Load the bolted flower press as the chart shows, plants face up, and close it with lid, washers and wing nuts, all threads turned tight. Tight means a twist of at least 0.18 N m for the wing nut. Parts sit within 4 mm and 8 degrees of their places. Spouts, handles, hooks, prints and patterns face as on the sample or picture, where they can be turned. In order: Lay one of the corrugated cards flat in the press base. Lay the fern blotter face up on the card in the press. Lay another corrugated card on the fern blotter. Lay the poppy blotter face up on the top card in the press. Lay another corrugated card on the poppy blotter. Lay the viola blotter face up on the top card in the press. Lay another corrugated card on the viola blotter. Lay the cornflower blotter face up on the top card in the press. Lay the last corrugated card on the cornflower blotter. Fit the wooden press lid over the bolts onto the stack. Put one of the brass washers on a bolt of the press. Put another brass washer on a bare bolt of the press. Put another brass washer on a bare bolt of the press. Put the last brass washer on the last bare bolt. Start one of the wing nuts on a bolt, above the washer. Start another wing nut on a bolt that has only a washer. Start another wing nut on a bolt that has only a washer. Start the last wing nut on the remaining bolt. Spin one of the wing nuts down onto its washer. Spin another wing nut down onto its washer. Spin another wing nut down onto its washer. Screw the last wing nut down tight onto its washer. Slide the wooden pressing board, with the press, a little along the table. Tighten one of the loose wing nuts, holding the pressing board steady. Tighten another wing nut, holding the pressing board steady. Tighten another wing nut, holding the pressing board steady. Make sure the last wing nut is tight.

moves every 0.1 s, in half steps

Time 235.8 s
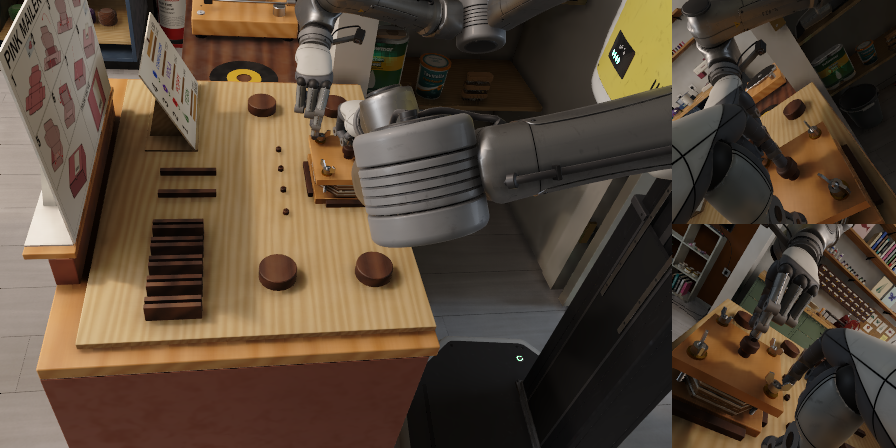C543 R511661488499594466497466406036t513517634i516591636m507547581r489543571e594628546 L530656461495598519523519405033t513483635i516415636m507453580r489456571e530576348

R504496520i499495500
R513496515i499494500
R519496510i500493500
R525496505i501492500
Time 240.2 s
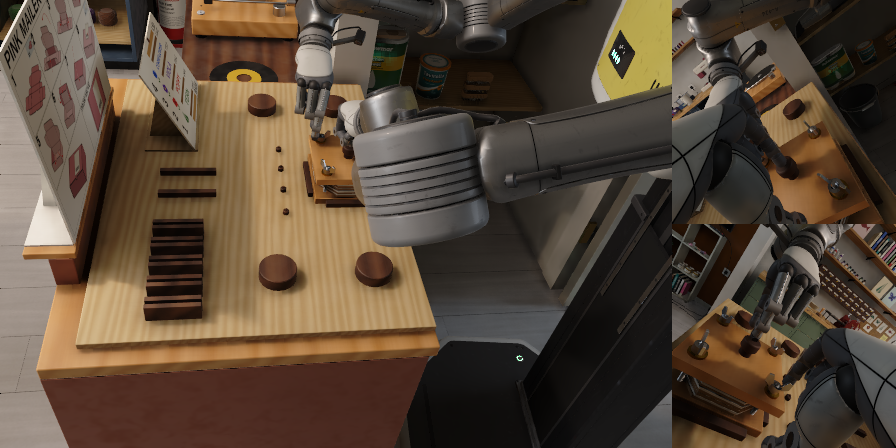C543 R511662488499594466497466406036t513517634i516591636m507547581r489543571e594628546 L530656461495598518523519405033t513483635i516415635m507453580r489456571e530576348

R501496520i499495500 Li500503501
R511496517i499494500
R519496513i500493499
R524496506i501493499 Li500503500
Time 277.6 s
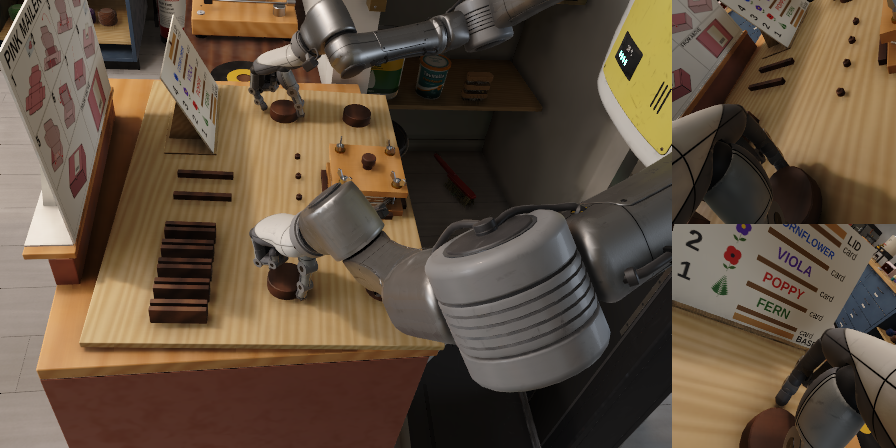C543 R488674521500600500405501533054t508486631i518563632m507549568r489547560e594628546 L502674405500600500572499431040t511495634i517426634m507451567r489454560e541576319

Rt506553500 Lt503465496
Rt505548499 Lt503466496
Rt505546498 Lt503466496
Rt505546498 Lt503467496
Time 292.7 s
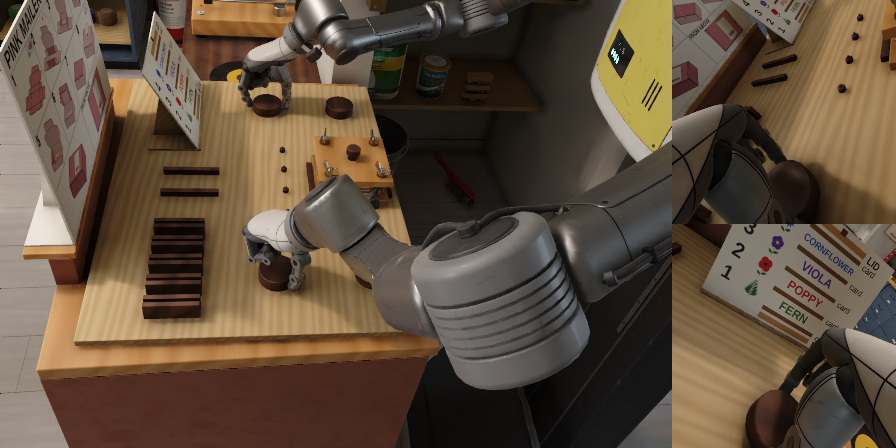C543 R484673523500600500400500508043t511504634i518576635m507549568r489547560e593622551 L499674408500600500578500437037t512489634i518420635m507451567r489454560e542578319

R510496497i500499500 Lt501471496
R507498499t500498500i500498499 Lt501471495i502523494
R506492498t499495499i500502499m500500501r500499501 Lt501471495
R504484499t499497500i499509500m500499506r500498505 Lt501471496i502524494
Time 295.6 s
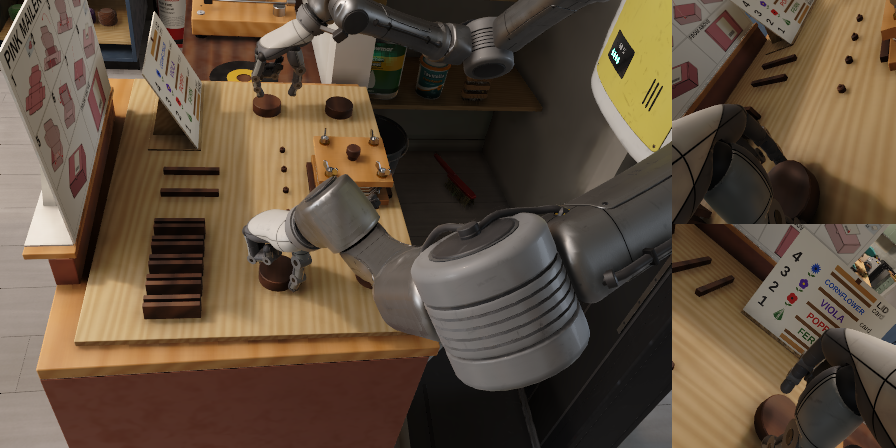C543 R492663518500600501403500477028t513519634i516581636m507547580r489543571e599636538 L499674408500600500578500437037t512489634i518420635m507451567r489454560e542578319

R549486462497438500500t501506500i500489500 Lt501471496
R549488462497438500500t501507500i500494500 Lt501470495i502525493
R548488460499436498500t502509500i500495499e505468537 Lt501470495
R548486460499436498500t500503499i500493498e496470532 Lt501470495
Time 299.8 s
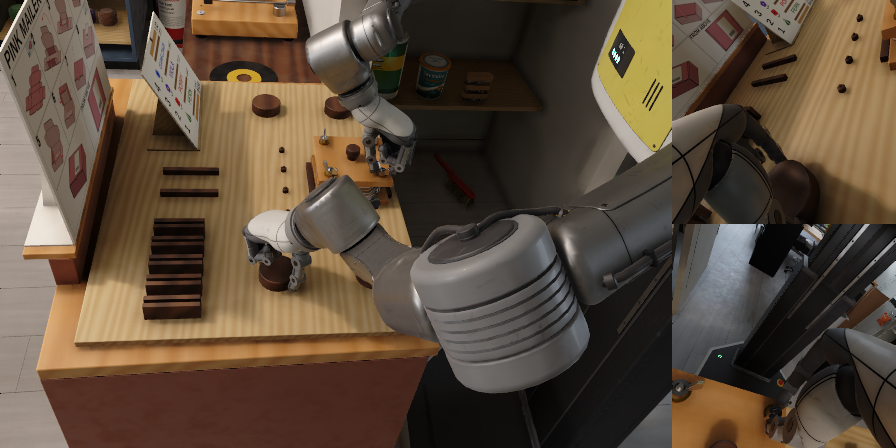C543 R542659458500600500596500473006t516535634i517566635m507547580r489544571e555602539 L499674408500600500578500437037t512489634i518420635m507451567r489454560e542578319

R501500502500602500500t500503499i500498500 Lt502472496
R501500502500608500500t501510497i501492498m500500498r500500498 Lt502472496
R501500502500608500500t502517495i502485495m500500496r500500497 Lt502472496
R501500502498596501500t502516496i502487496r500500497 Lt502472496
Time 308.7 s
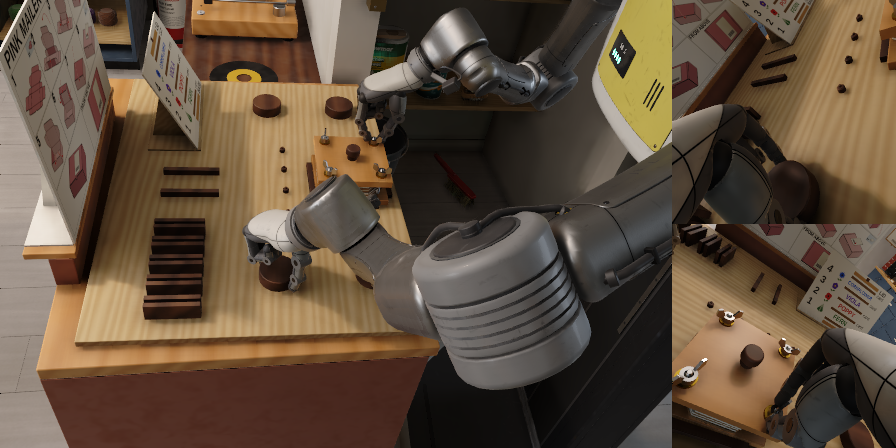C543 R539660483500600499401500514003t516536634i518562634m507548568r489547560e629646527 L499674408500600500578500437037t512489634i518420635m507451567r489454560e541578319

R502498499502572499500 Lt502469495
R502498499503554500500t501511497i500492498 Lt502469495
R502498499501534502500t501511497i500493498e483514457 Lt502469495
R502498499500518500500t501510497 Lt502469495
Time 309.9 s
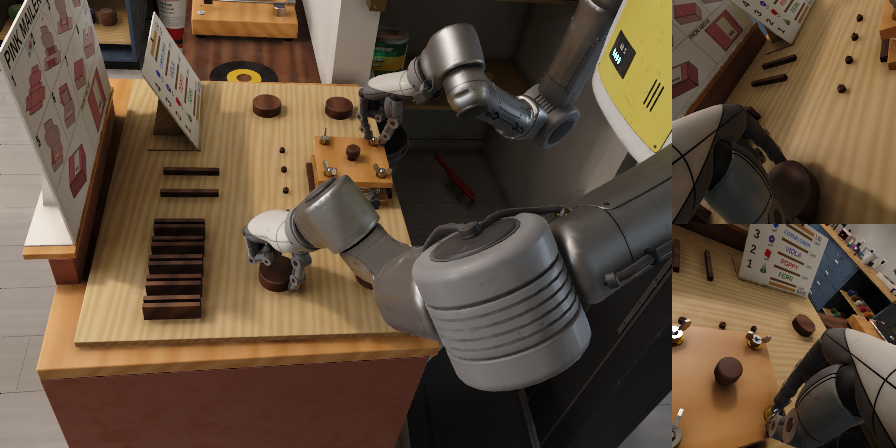C543 R539660483500600500418500557004t516535635i518563635m507547574r489544566e626654504 L499674408500600500578500437037t512489634i518420635m507451567r489454560e541578319

Rt500503500i499500500m500500503r500499503 Lt501469495
Ri499499500 Lt501469495
R501500502500498500500m500500502 Lt501469495
R500500500500482500500t500502499i499501500r500500501 Lt501469495
R500498500500462500500t500499499i499504500m500500502r500500502 Lt501469495
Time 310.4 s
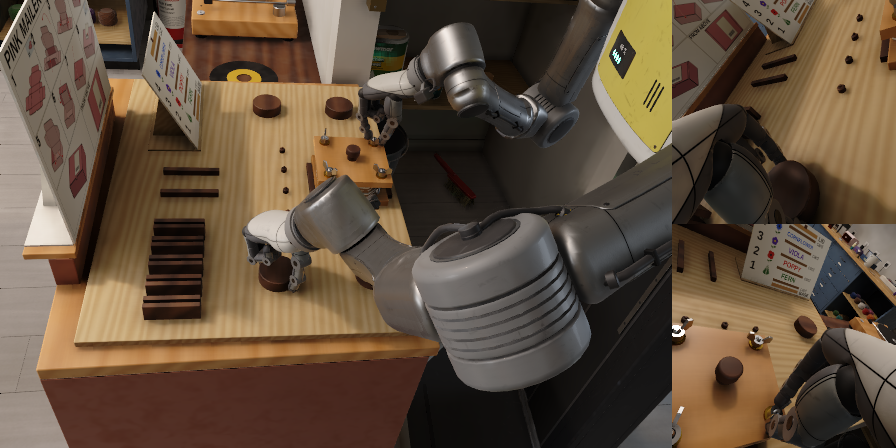C543 R539659482501600500415501553004t516535635i518563635m507547577r489543569e626653506 L499674408500600500578500437037t512489634i518420634m507451567r489454560e541578319

R503488500498448501500t500498499i499506500m500500502r500500503 Lt501469495
R501478502498442501500t500497500i499506500m500500502 Lt501469495
R501480502500448500500i499503500 Lt501469495i502526493
R502486499498456501500t500499500 Lt501469495i502525493
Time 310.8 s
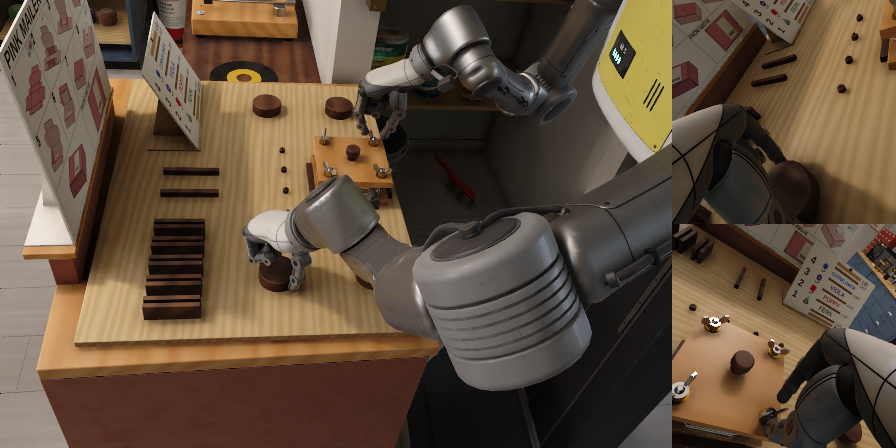C543 R539657483501600500402501520009t516532634i517568635m507547580r489543571e627649520 L499674408500600500578500437037t512489634i518420635m507451567r489454560e542578319

R502488499498460501500 Lt501468495i502526493
R502488499498462501500e501484533 Lt501468495
R500488500498460501500e518528428 Lt501469495i502525493
R500494500500448500500e522554344 Lt501468495i502526493
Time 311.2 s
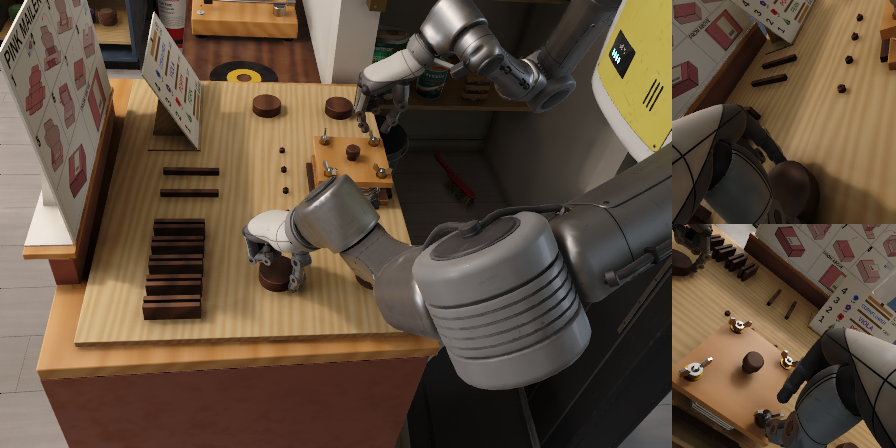C543 R539655483500600500401500489010t515532634i516569635m507547580r489543572e630649521 L499674408500600500578500437037t512489634i518421635m507451567r489454560e542578319

R503498497500438500500e500538372 Lt501468495i502527492
R503500497501428502500e479506481 Lt501468495i502525493
R501500502501414502500 Lt501469495
R501500504500402500500e447464614 Lt501469495
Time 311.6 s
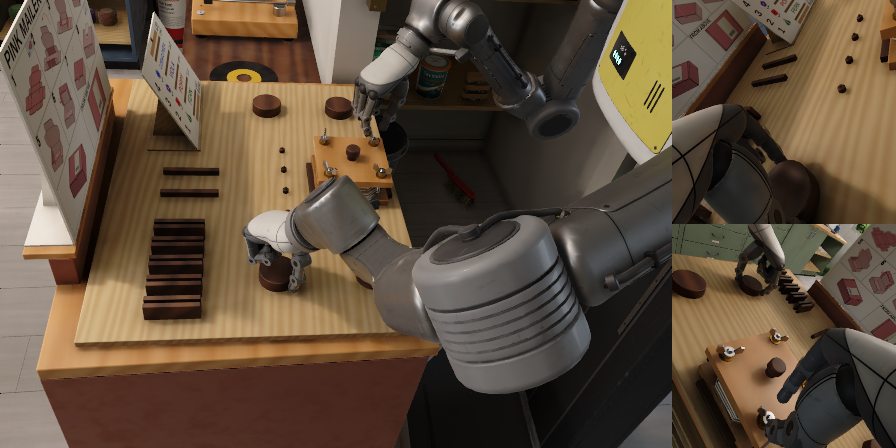C543 R539654482500600500418500443010t515532634i516569635m507547580r489543572e628651513 L499674408500600500578500437037t512489634i518420635m507451567r489454560e541578319

R503498503500396500500 Lt501469495
R503498500500396500500e422440616 Lt501469495i502527492
R502498499500396497500e410424617 Lt501468495
R501498502500396497500e398412606 Lt501469495i501526493
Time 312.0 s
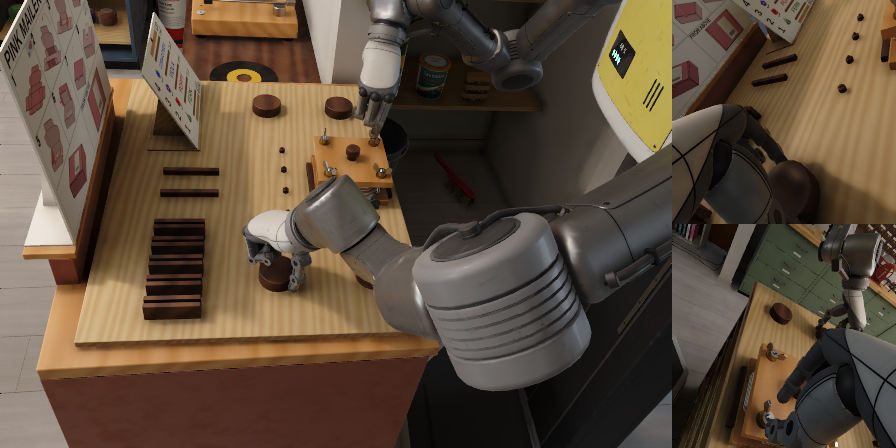C543 R539654482499600501491501400010t515532634i516569635m507547580r489543572e611639537 L499674408500600500578500437037t512489634i519420635m507451567r489454560e542578319

R501498502499394498500e389402589 Lt501469495i501525493
R503500500499396498500e381390576 Lt501468495i501526493
R501500502500396497500e377388553 Lt501468495
R503500503502396499500e374388529 Lt501468495
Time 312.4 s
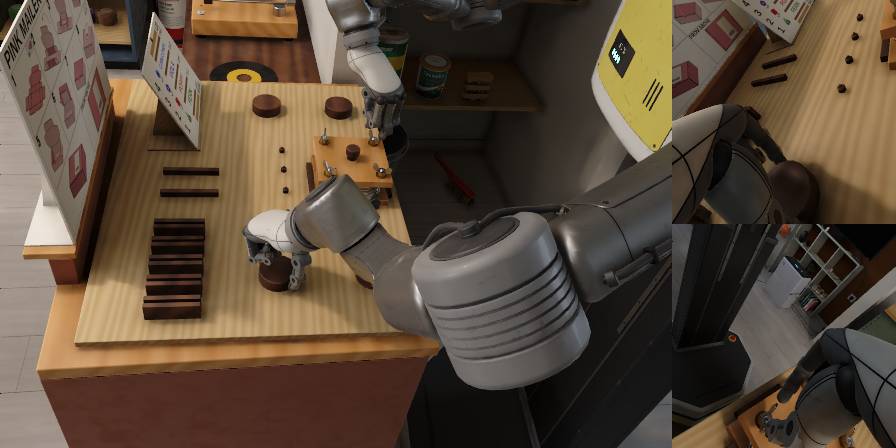C543 R540654481499600500565500424010t515532634i516569635m507547580r489543572e586617552 L499674408500600500578500437037t512489634i518420635m507451567r489454560e542578319

R501498502502396499500e374386511 Lt501468495
R501498504502408499500e390396495 Lt501468495
R501498507502446499500e435436491 Lt501468495i502525493
R502500506502482499500 Lt501468495i502526493
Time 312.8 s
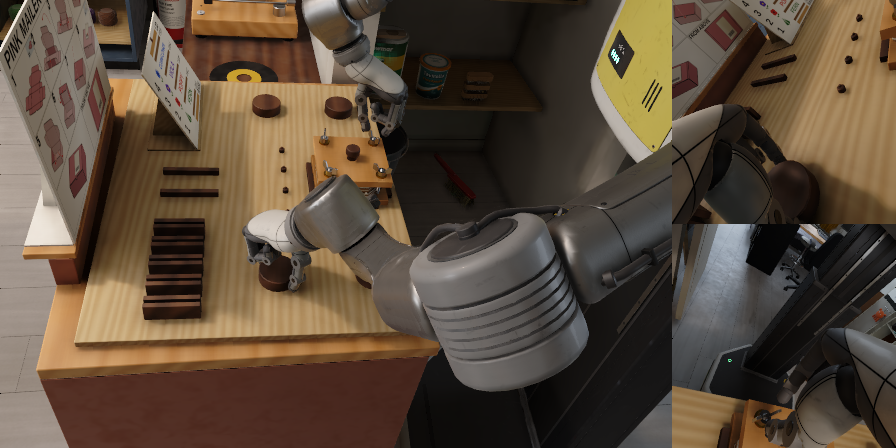C543 R539654482500600499597500476010t515532634i516569635m507547580r489543572e566598553 L499674408500600500578500437037t512489634i518420635m507451567r489454560e542578319

Lt501468495
Lt501469495i502525493
R500502500 Lt501469495
R500512500 Lt501469495i502526493
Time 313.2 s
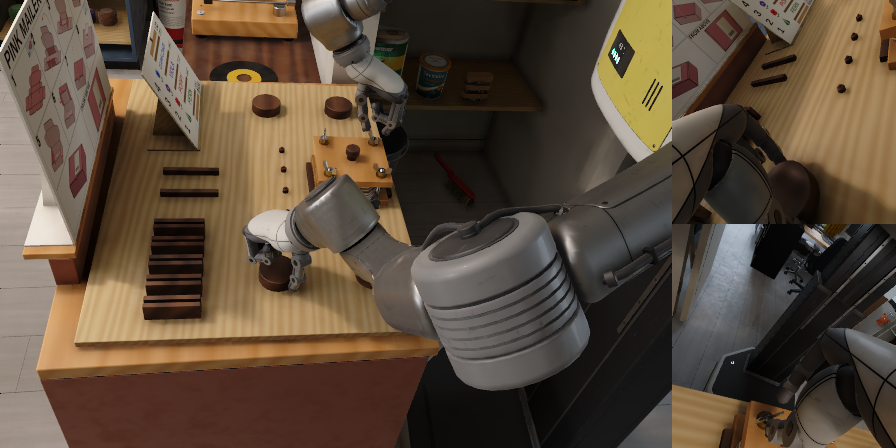C543 R540654482500600499597500477010t515532634i516569635m507547580r489543572e565597553 L499674408500600500578500437037t512489634i518420635m507451567r489454560e542578319

R502522499 Lt501469495
R503524500 Lt501469495i502525493
R503520500 Lt501469495
R502510499 Lt501469495i502526493
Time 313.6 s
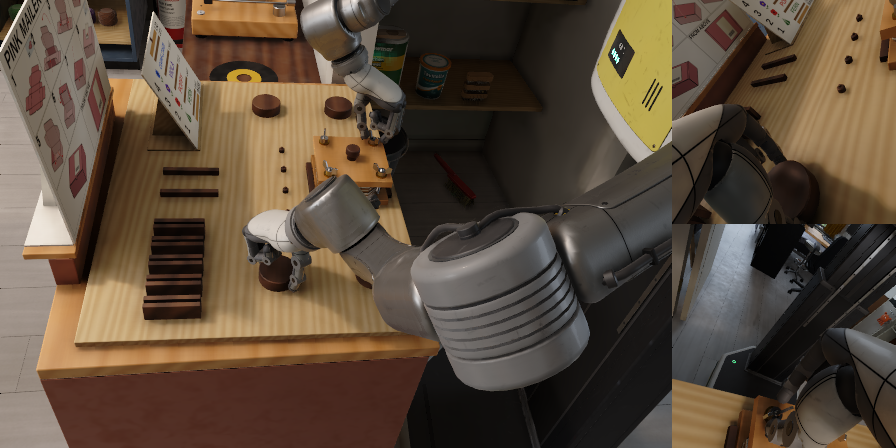C543 R540659482500600500597500477010t515532634i516569635m507547580r489543572e566600552 L499674408500600500578500437037t512489634i518420635m507451567r489454560e542578319

Lt501469495
Lt501469495i502525493
Lt501469495
Lt501469495i502526493
Rt500501500 Lt501469495
R502498499500518500500t501504500i501496500 Lt501469495
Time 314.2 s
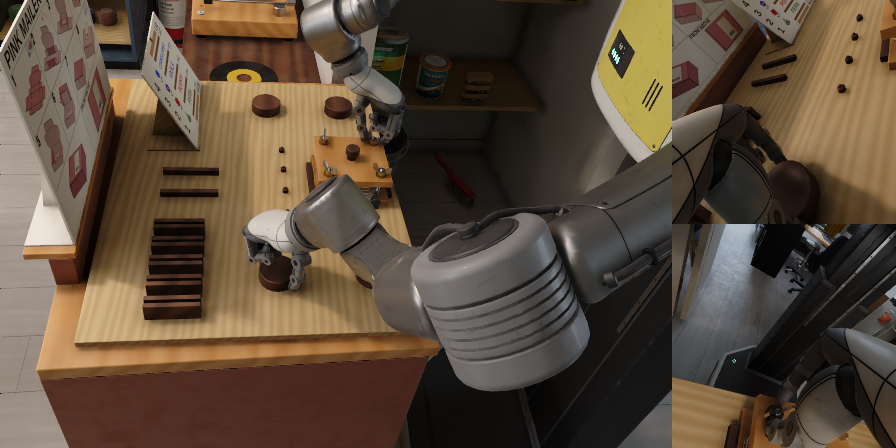C543 R540660482500600500597500477010t516532634i516569635m507547580r489543572e566600552 L499674408500600500578500437037t512489634i518420635m507451567r489454560e542578319

R502498499500546500500t501506499i501495499r500500499 Lt501469495
R502500499500564500500t501516495i502485495m500500497r500500497 Lt501469495
R502500499500570500500t503524491i504478491r500500497 Lt501469495
R503498500500570500500t502520493i503484494m500500496r500500497 Lt501469495
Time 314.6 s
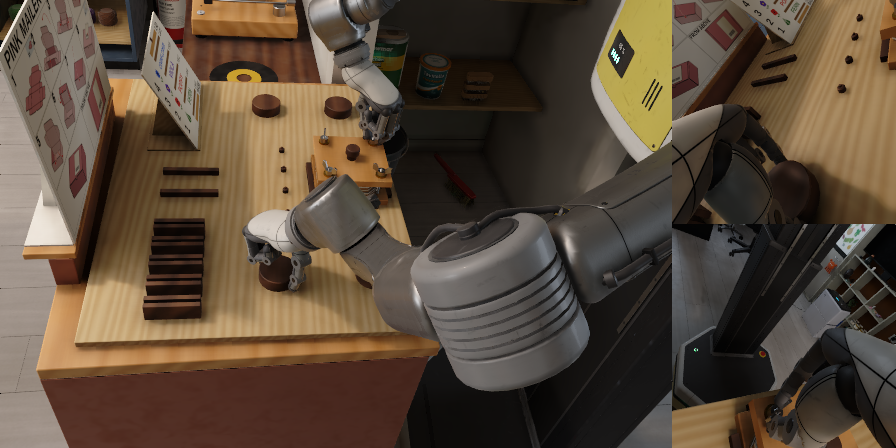C543 R539660482500600500576500435002t516536634i519562634m507547577r489544569e574600558 L499674408500600500578500437037t512489634i518420635m507451567r489454560e542578319

R503498500500570500500t502519493m500500497r500500497 Lt501469495
R503500500500570500500t502519493m500500497r500500497 Lt501469495
R503500500500572500500t502519494m500500497r500500497 Lt501469495i502525493
R503498500500570500500t502518494i500487495m500500497r500501497 Lt501469495
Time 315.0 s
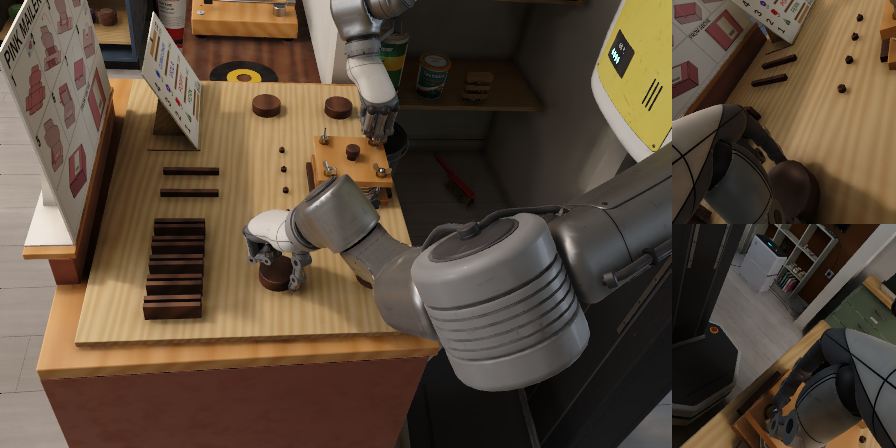C543 R539660482500600501534501406003t516536634i519562634m507547573r489544565e586600564 L499674408500600500578500437037t512489634i519420635m507451567r489454560e542578319

R503498500498564501500t502517495i500488496m500500497r500501497 Lt501469495i502526493
R504498499498546501500t502516495i500489496m500500497r500501497 Lt500469495
R503498500500522500500t502515496i500490497m500500497 Lt500469495
Rt501515496i500491497m500501497r500501498 Lt501469495i501525493
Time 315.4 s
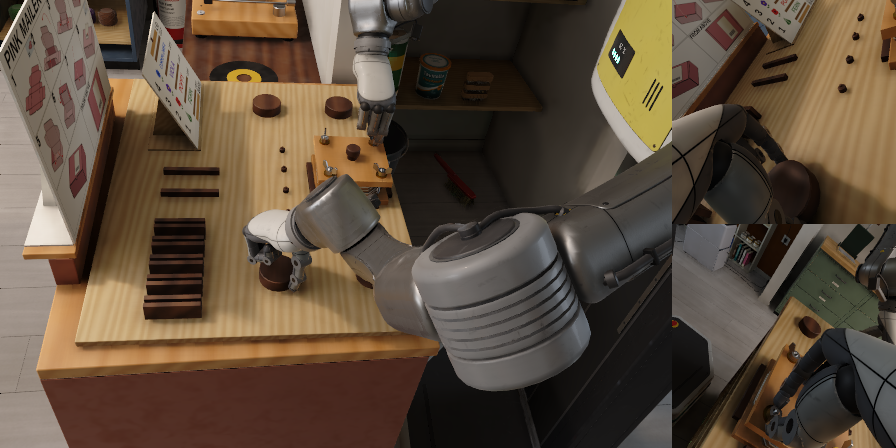C543 R539660482500600500510500400005t516534635i519562634m507547569r489545561e595600568 L499674408500600500578500437037t512489634i519420635m507451567r489454560e542578319

R502498499500500500500t501514496i499492497 L502498499500500500500t501469495i501526493
Rt502514496i500492497m500501499r500502499 Lt501469495
Rt502514496 Lt501469495
Rt502514496 Lt501469495i502527492
Lt501469495i502526492
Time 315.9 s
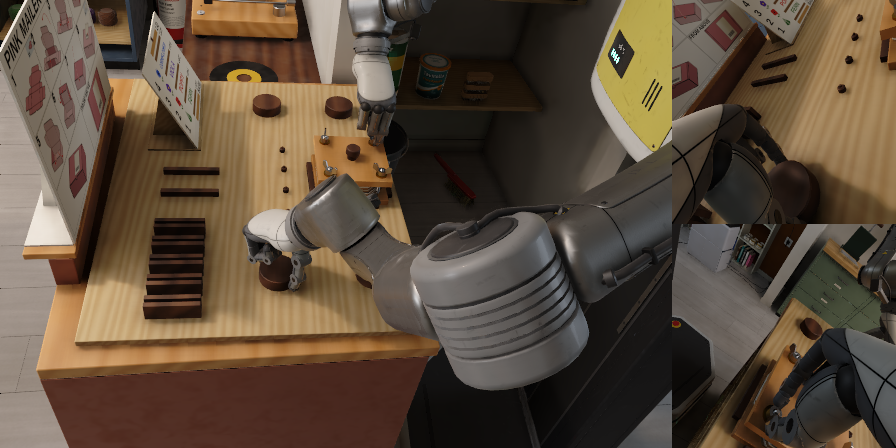C543 R539660482500600500511500401005t516534635i519561634m507548568r489547560e594600567 L499674408500600500578500437037t512489634i519420635m507451567r489454560e542578319

R502498499500500500500t502514496 Lt501469495
R503498500500480500500t501510497i499496498m500499503r500499502 L502500499t501469495i501526493
R504498502498460501500t500503499i498503500m500499506r500497507 Lt501470495i501525493
R504498499498450501500t500498500i498507501m499499510r500499507 Lt501469495
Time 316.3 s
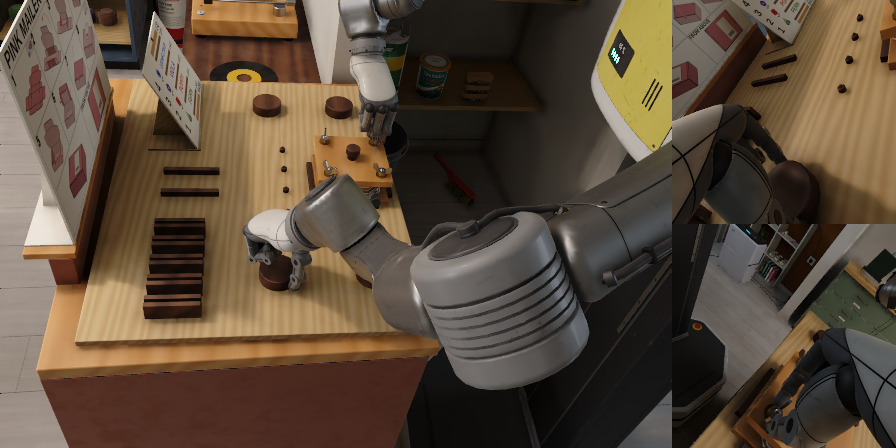C543 R539660482500600500527500404004t516535634i518563634m507547571r489545563e590599566 L499674408500600500578500437037t512489634i518420635m507451567r489454560e542578319

R503498497500450500500t499497500i498507501r500497508 Lt501469495i502526493
R502498499502468499500t499497500m500500505r500499505 Lt501469495
Lt501469495
Rm500500502 Lt501469495
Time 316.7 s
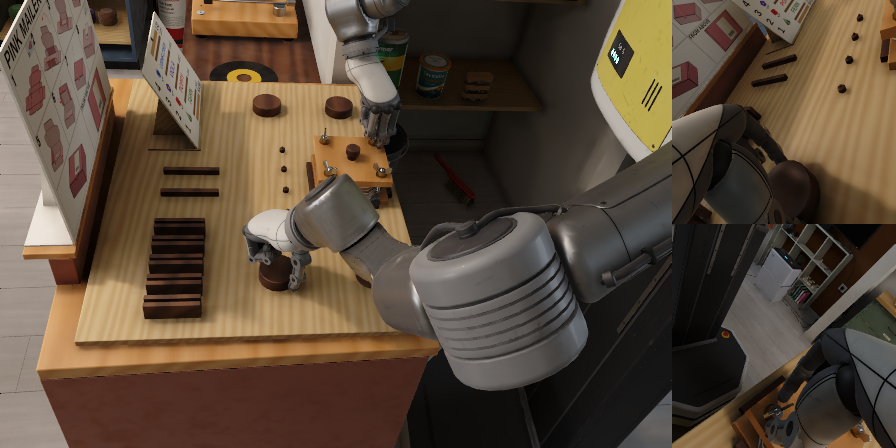C543 R539660482500600500550500413010t515532634i516570635m507547579r489544571e584599564 L499674408500600500578500437037t512489634i519420635m507451567r489454560e541578319

Ri500499500 Lt501469495
Lt501469495
Lt501469495
R503498497 Lt501469495
R502498496 Lt501469495
Lt501469495
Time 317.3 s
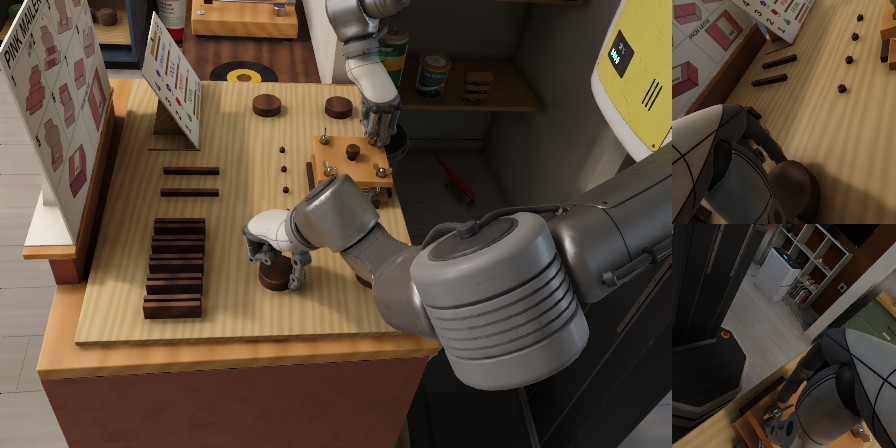C543 R539660482500600500549500413010t515532634i516569635m507547580r489544571e584599564 L499674408500600500578500437037t512489634i519420635m507451567r489454560e542578319

Lt501470495
Lt501469495
Lt501469495
R502490499500494500500t500502500i500498500 Lt501469495
R502478499500482500500t501506499i501494499m500500498r500500498 Lt501469495
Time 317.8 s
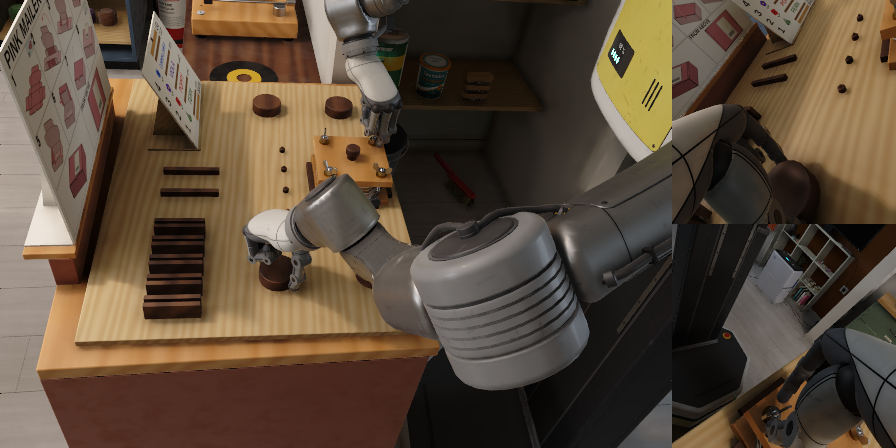C543 R539658482500600500553500415009t516533634i517568635m507547580r489544571e583599564 L499674408500600500578500437037t512489634i519420635m507451567r489454560e542578319

R500468497501462502500t500501500i499500500m500501500r500500501 Lt501470495
R502464496500440500500i500502500m500500501r500500501 Lt501469495
R496470493500438500500 Lt501469495
R489484483502452499500i500501500 Lt501469495
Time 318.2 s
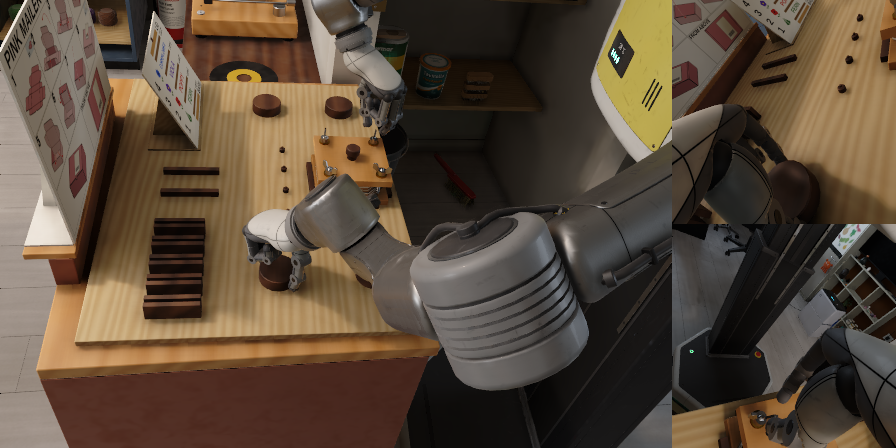C543 R539652481499600499581500442008t516533634i517568635m507547581r489544572e573596559 L499674408500600500578500437037t512489634i519420635m507451567r489454560e542578319

R480494470502464499500t500499500 Lt501469495
R466498453500468500500 Lt502469495
R453498440500468500500 Lt502469495
R445498431500468500500 Lt502469495
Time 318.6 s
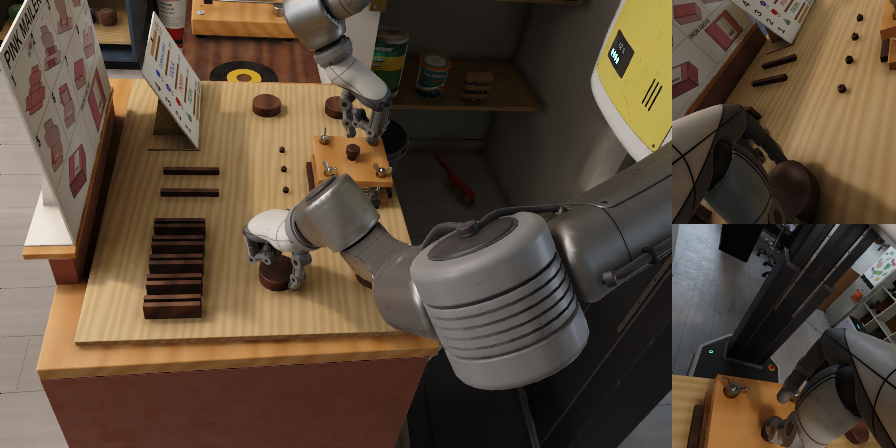C543 R530652470501600499593499464009t516533634i517568635m507547581r489544572e559599547 L499674408500600500578500437037t512489634i519420635m507451567r489454560e542578319

R445498431501470502500e415484417 Lt502469495
R450498437501470502500e419468421 Lt502469495
R461502449501470502500e433466428 Lt502469495
R475510464500470500500e450470443 Lt502470495i501525493
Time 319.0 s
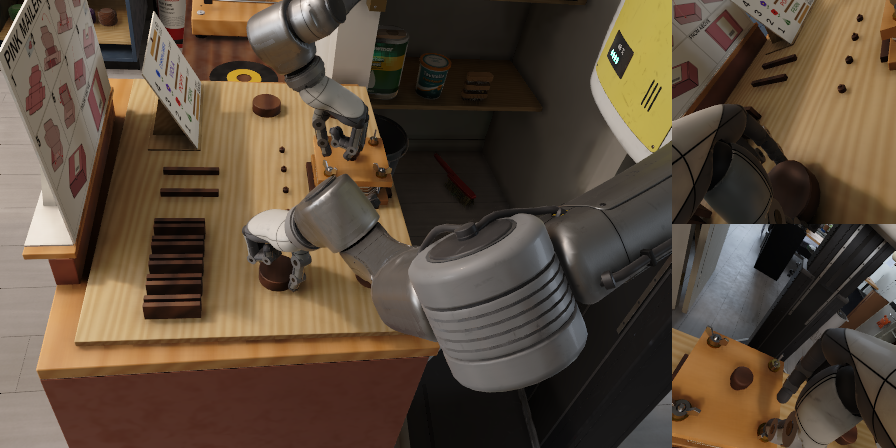C543 R521653458501600500599499483009t516533634i517568635m507547581r489544572e543594529 L499674408500600500578500437037t512489634i519420635m507451567r489454560e542578319

R486510480498476501500e468476462 Lt502470495
R495506494500488503500 Lt502470495
Lt502470496i501524494
Lt502470496
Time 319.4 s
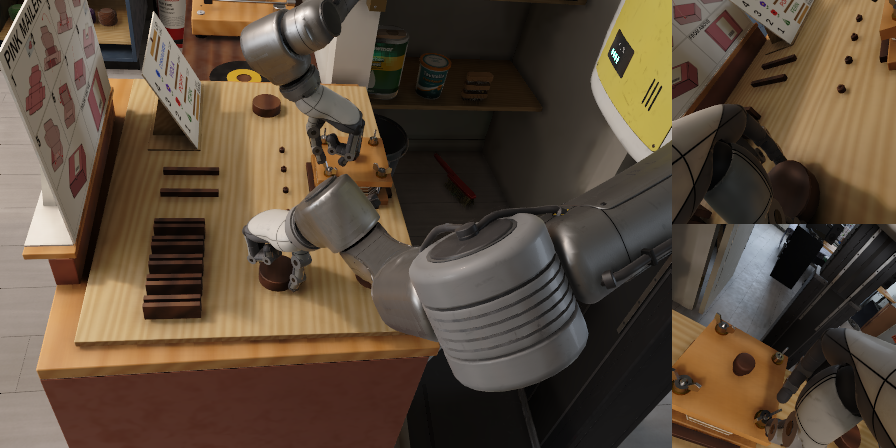C543 R519654456500600500600500494009t516533634i517568635m507547581r489544572e540591524 L499674408500600500577500437037t512489634i518420635m507451567r489454560e542578319

Lt502470496
Lt502471496
R503500500 Lt502471495
R503508500 Lt502471495i502525493
R503518503 Lt502471495
R503524503 Lt502471496i502524494
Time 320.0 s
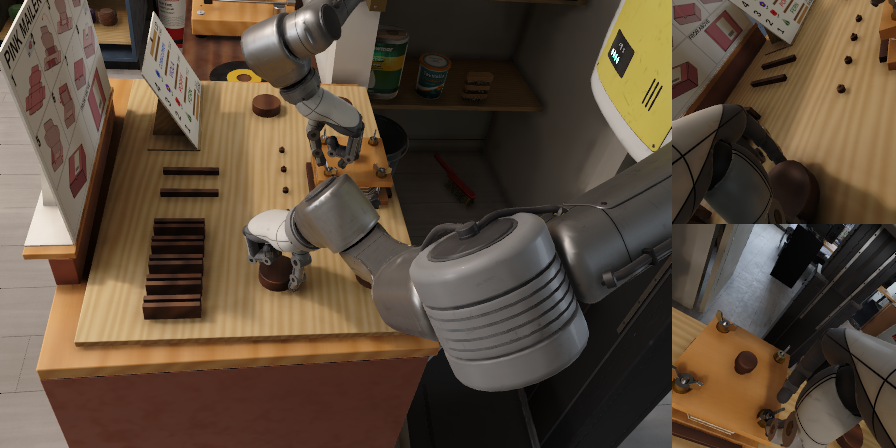C543 R519656456500600500600500494009t516533634i517568635m507547581r489544572e540592524 L499674408500600500577500437037t512489634i518420635m507451567r489454560e542578319

R503522500 Lt502471496
R503512500 Lt501471496
Lt501471495i501525493
Lt501471495
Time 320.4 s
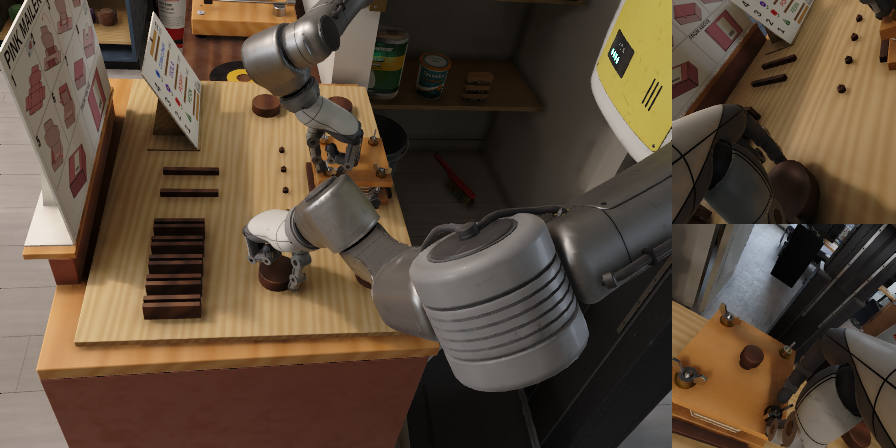C543 R519660456500600500600500494009t516532634i517568635m507547581r489544572e541594524 L499674408500600500577500437037t512489634i517420635m507451567r489454560e542578319

Lt501471496i501524494
Lt501471496
Lt501471496
Lt501471495i502525493
Lt501471495
Lt501470495
Lt501470495
Lt501471495
Lt501471495
R503498500500516500500t501503500i500498500 Lt501471495
R501498502500546500500i500497499m500500499 Lt501471495
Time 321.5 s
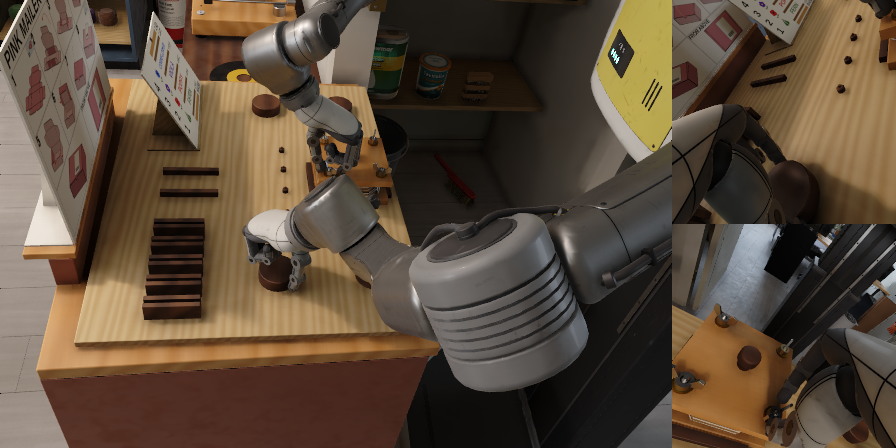C543 R519659456500600500599500485008t516533634i517567635m507547581r489544572e541594525 L499674408500600500577500437037t512489634i517420635m507451567r489454560e542578319

R501498502500576500500t501514496i502487496m500500497r500500498 Lt501471496i502524494
R503500500498596501500t503524491i504478491m500500496r500500497 Lt501471496
R503500500498606501500t503527489i504478491r500500497e561514574 Lt500471495i502525493
R503500500497610500500t502525490i503482492m500500497r500500497 Lt500471496i502526493
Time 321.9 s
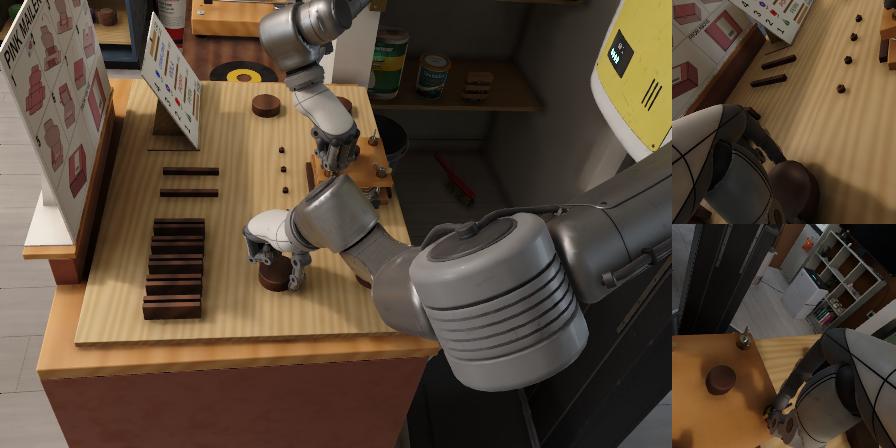C543 R518659456499600501565501424000t517542632i520558632m507547577r489544568e551596538 L499674408500600500577500437037t512489634i518420635m507451567r489454560e542578319

R504502502497602500500t502522491i502486494m500500497r500500497 Lt500470495
R505502503497588500500t501516494m500500497r500500497 Lt500470495i502525493
R506502501499578498500t501513495i501488495m500500497r500500497 Lt500470495
R507502499500576500500t500509497i500491497m500500497r500501497 Lt500470495i502526493
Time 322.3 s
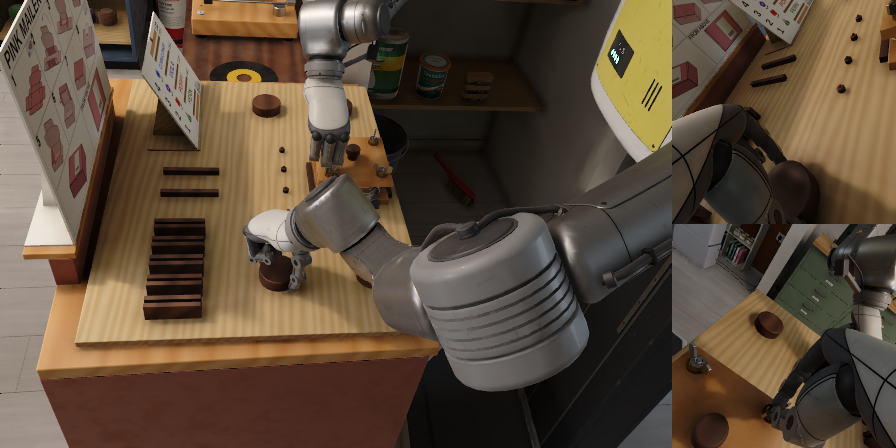C543 R518659456500600500512500401000t518544631i520558633m507547573r489544565e564600550 L499674408501600500577500437037t512489634i518420635m507451567r489454560e542578319

R507502499500576500500t500505498i499495498m500500497r500501497 Lt500470495
R504502499498574501500t499502499i499498499m500500497r500501497 Lt500470495
R506504498498574501500t499499501i499501500m500501497 Lt500470495i502525493
R506504498498576501500t499497501i499503500r500501499 Lt500470495i502526493
